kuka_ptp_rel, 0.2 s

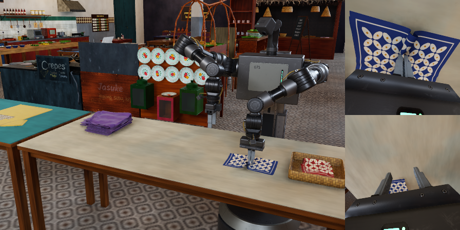R joints 119 28 -127 120 -58 11 87, 461 -221 152, 0 0 -100, -100 0 0, 59. L joints 95 -6 -125 75 -57 13 -8, 543 11 13, 0 0 -100, -3 -100 0, 2. Torso joints 715. Base. Camera 2003 256 689, -87 -40 -29, -42 91 0

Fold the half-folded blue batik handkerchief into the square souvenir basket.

R: PTP_REL {A1 0.06, A2 0.06, A3 0.02, A4 0.18, A5 -0.01, A6 -0.07, A7 0.11}
L: PTP_REL {A1 1.05, A2 0.30, A3 0.66, A4 0.95, A5 -0.63, A6 0.34, A7 0.38}
L: GRIP(1.4)
